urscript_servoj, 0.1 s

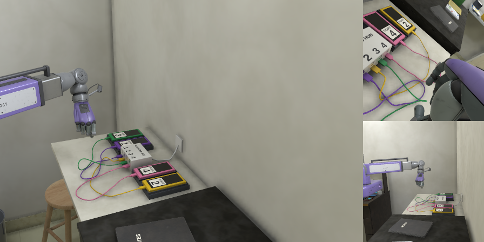R joints -29 90 65 -25 -103 116, 546 187 142, 2 16 -99, 0 -99 -16, 21, tips 17 20 106, 17 76 105, 6 36 87, -9 31 78, -18 32 70. Torso joints 704. Base. Camera 263 -1152 781, 42 82 -39, 89 -45 3
servoj([-0.5018, 1.5795, 0.065, -0.4342, -1.7921, 2.0307])
rq_move(197)
set_thumb([0.017, 0.020, 0.106])
set_index([0.017, 0.076, 0.105])
set_middle([0.006, 0.036, 0.087])
set_ring([-0.009, 0.031, 0.078])
set_little([-0.018, 0.032, 0.070])
set_torso([0.704])
set_base([0.000, 0.000, 0.0000])

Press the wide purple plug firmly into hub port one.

servoj([-0.5027, 1.5907, 0.062, -0.4257, -1.8061, 2.0204])
set_index([0.017, 0.075, 0.105])
set_middle([0.006, 0.037, 0.086])
set_ring([-0.009, 0.031, 0.077])
set_little([-0.018, 0.033, 0.071])
